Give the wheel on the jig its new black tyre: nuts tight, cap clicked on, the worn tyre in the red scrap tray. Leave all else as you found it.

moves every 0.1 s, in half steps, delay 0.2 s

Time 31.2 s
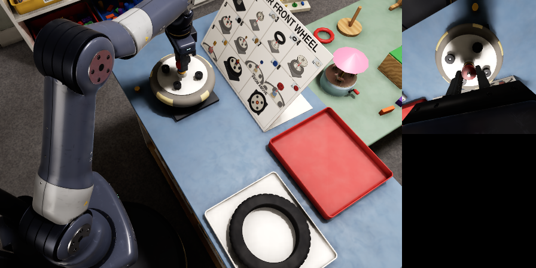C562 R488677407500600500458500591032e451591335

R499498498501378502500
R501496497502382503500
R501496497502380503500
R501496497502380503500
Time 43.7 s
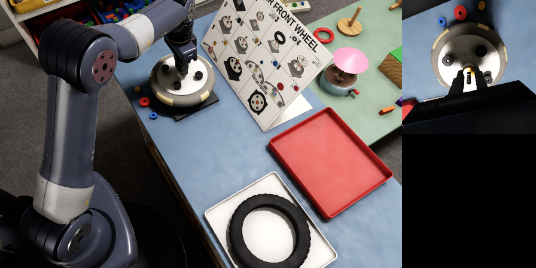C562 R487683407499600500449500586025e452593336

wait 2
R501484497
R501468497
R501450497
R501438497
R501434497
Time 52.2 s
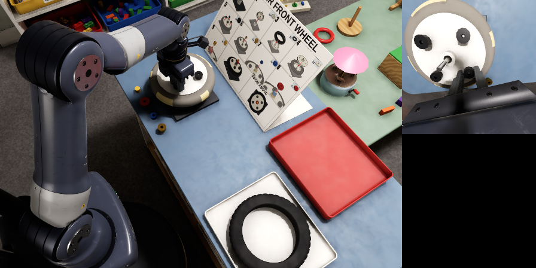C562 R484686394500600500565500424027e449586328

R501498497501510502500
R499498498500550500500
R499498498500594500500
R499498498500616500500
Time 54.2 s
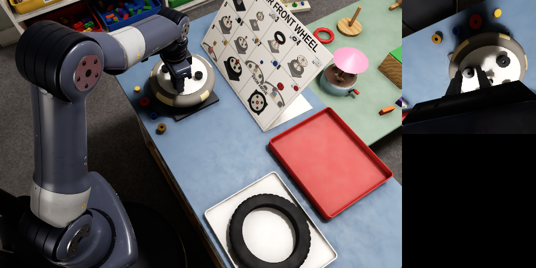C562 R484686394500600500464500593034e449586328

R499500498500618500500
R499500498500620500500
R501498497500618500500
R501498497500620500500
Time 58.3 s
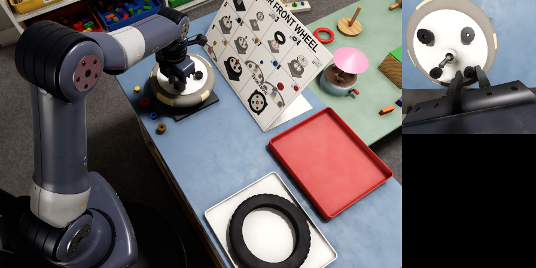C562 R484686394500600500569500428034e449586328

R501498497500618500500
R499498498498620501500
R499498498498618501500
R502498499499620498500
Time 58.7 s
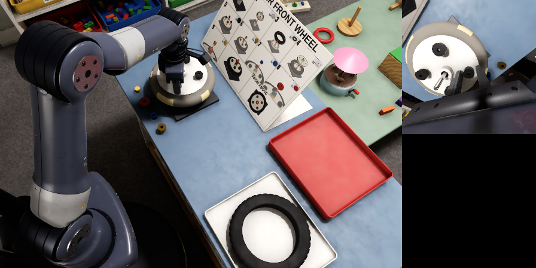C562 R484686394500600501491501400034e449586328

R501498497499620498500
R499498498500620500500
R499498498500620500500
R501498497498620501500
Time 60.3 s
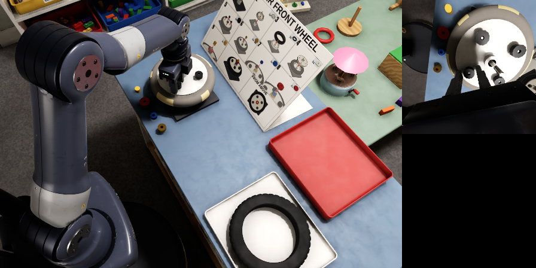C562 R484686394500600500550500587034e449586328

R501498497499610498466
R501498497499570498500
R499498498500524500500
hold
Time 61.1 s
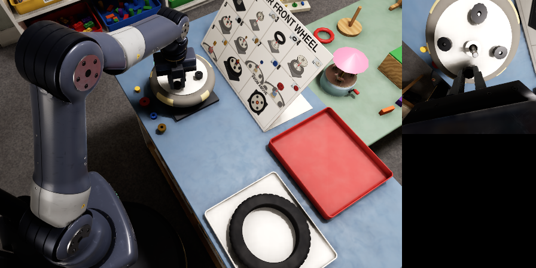C562 R485686394500600500597500525022e449586328

R499498498501384502500
R499498498501380502500
R499498498501382502500
R499498498501378502500
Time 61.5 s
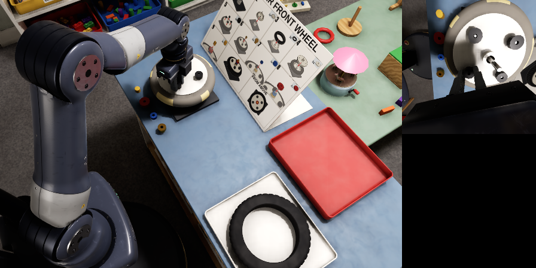C562 R485686394500600500546500589022e449586328

R501498497501378502500
R501498497501380502500
R501498497501380502500
R499498498501382502500
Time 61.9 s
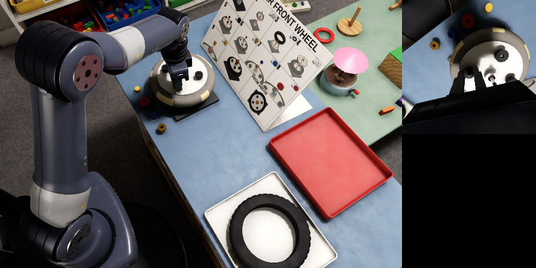C562 R485686394500600500459500591022e449586328

R499498498501382502500
R499500498500380500500
R499500498500380500500
R501498497501380502500
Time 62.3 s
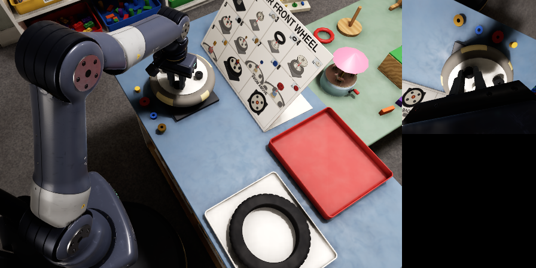C562 R485686394500600500404500526022e449586328

R501498497501382502500
R501498497500380500500
R499498498500380500500
R499498498501380502500
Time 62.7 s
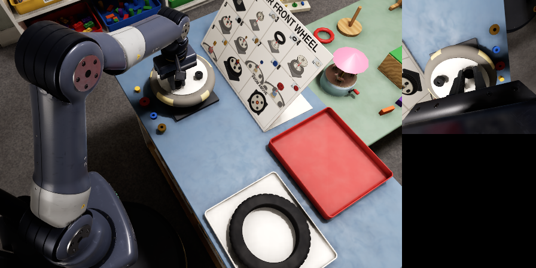C562 R485686394500600500413500451022e449586328

R499498498501378502500
R501498497500380500500
R499498498500382500500
R499498498501378502500
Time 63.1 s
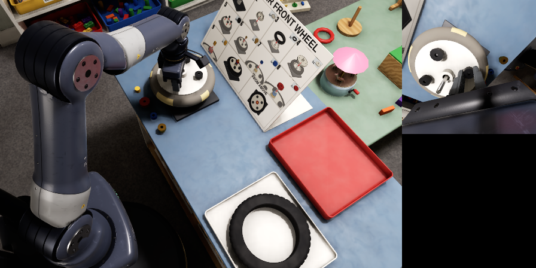C562 R485686394500600500494500400022e449586328

R499498498501390502512
R501498497500430500500
R501500497500476500500
hold
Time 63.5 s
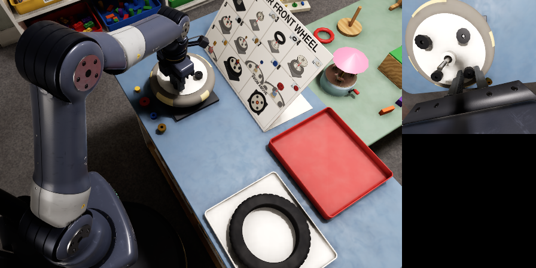C562 R484686394500600500565500424027e449586328

R501498497500508500500
R501498497500550500500
R499498498500594500500
R499498498500614500500
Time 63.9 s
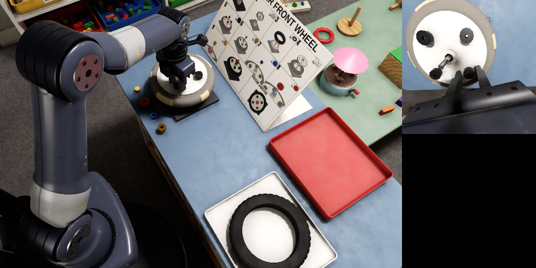C562 R485686394500600500568500427034e449586328

R499498498500618500500
R501498497499620498500
R501498497499620498500
R499498498500620500500
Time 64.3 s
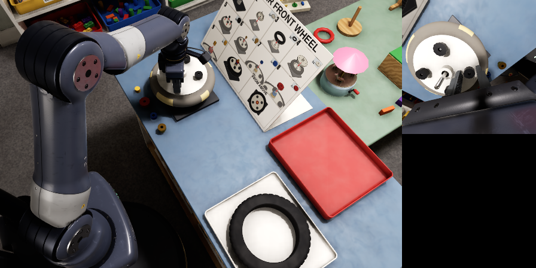C562 R484686394500600500502500400034e449586328

R499500498500618500500
R501500497500620500500
R501498497500618500500
R501498497498622501500
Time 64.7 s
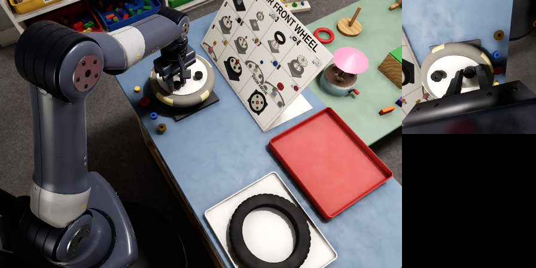C562 R484686394500600500417500444034e449586328

R499498498498620501500
R499498498500618500500
R501498497499620498500
R501498497499620498500
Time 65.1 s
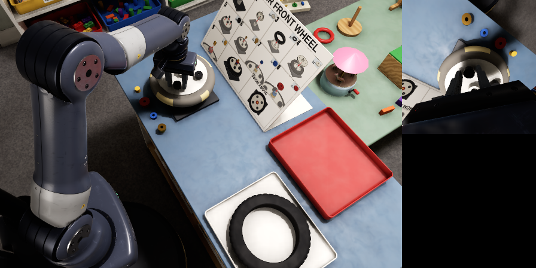C562 R485686394500600500402500519034e449586328

R499498498500620500500
R499498498500618500500
R501500497500620500500
R501500497500620500500
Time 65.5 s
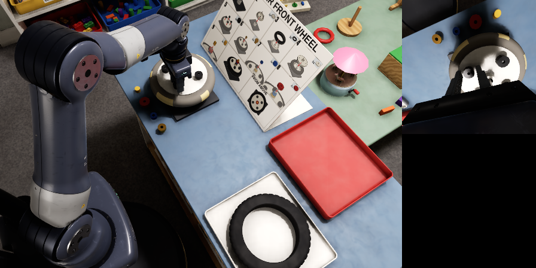C562 R484686394500600500463500593034e449586328

R501498497500612500466
R499498498500570500500
hold
hold
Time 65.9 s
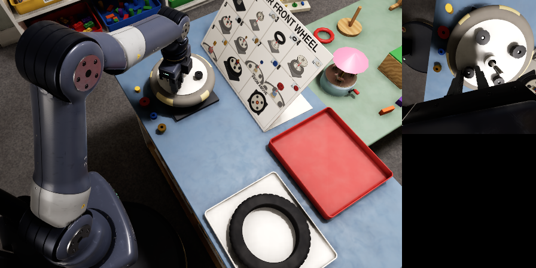C562 R485686394500600500544500590025e449586328

hold
hold
R501498497500450500500
R501498497500402500500
R501498497500382500500
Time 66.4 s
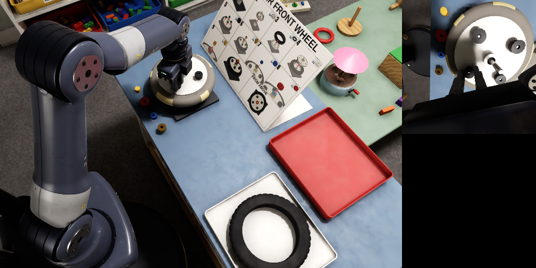C562 R484686394500600500544500590023e449586328

R499498498501380502500
R499498498501380502500
R499498498503380501500
R501496497501382502500
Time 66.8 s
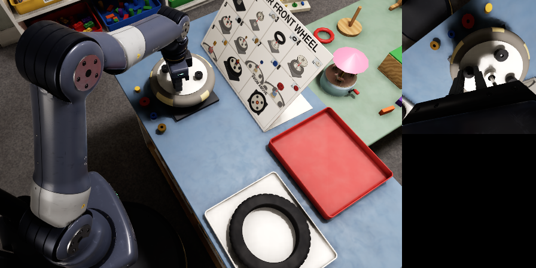C562 R485686394500600500470500596023e449586328

R501496497501382502500
R501496497501380502500
R499496498503380501500
R498496497503382501500
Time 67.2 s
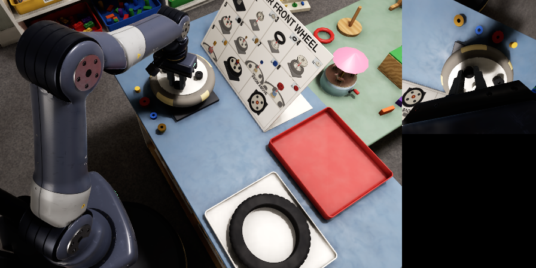C562 R485686394500600500407500537023e449586328

R498496497501382502500
R499496498500380500500
R501496497500382500500
R501498497501380502500
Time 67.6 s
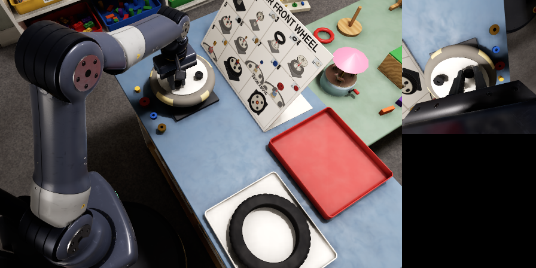C562 R484686394500600500419500442023e449586328

R501498497501382502500
R499498498503380501500
R499496498501380502500
R501496497501380502500
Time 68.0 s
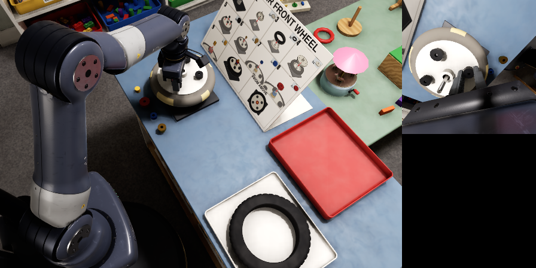C562 R485686394500600500494500400023e449586328

R501498497502390499500
R501500497502432499500
R499498498500476500500
hold
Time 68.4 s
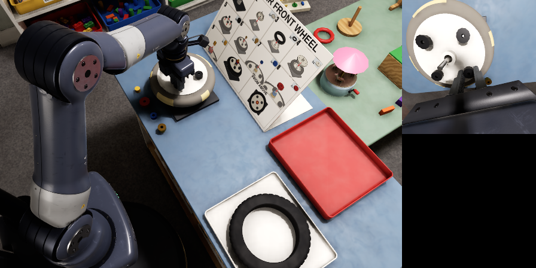C562 R485685394500600500565500424023e449586328

hold
R501486497
R499472496500502500500
R503462483500516500500
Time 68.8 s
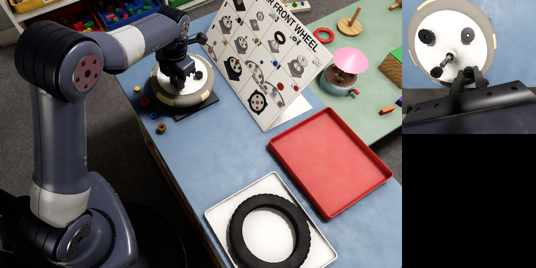C562 R484685394500600500573500431023e449586328

R507462471500532500500
R511476459500558500500
R514498452500580500500
R516510451500590500500
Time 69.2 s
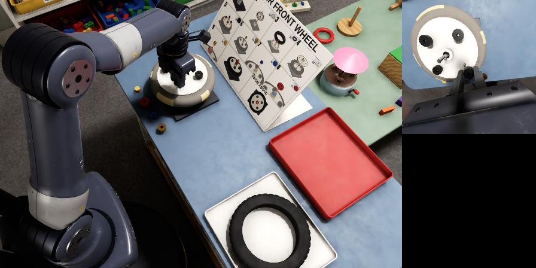C562 R486678390500600500560500420023e448583324

R512516453500592500500
R511520455497594499500
R512520456497594499500
R513522458500594500500
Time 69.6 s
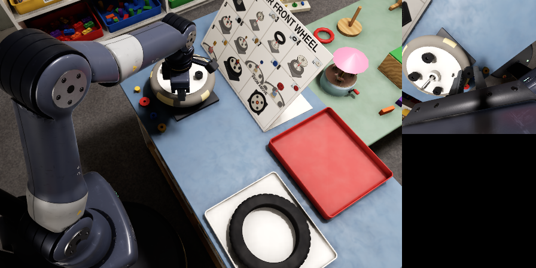C562 R489681380500600501496501400023e448581318

R513524458500594500500
R513526458499594498500
R511526459499594498500
R510526457500594500500
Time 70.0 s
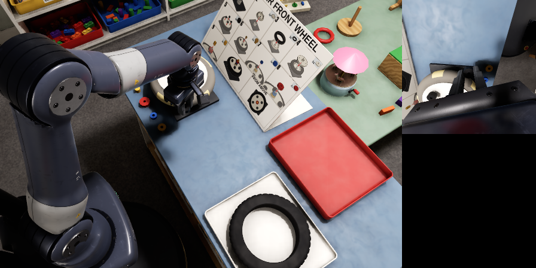C562 R492686371500600500432500426023e449580315

R511526459498594501500
R511526459498594501500
R511526459499594498500
R511526459499596498500
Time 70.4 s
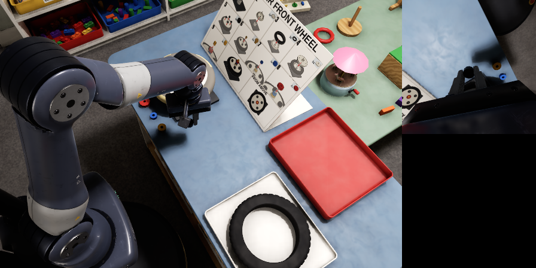C562 R494692362500600500401500488023e450580313

R511526459500592500500
R511528459500592500500
R512530456500590500500
R511534462500566500500
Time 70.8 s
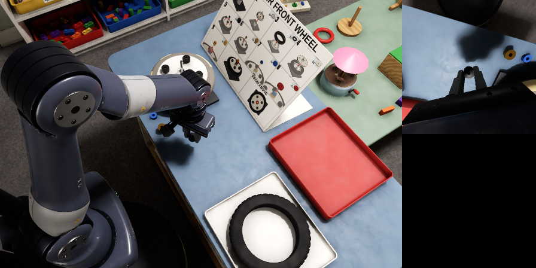C562 R497698353500600500417500555023e453580311

R508538468500544500500
R505532482499520498500
R500522493499506498515
R499512498
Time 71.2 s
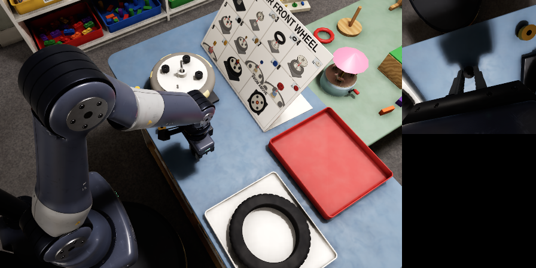C562 R499706346500600500448499586023e457581311

hold
hold
hold
hold
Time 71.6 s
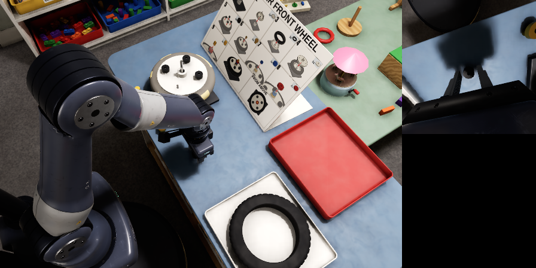C562 R499708346500600500449500586038e459582312

R501486497
R500470500
R499450513500504500500
R497438528500514500500
R493436555500536500500
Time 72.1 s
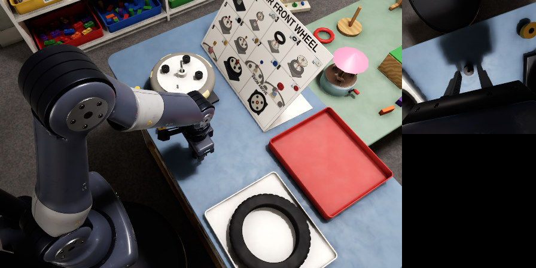C562 R499704346500600500449500586038e457581311

R491438580500556500500
R490442593500568500500
R491446595501574502500
R491448595501578502500
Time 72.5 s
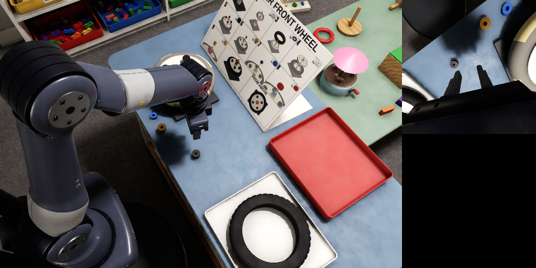C562 R497690360501600500478500598038e451579311

R490450598500578500500
R488452599500578500500
R488454601500578500500
R490460600500578500500
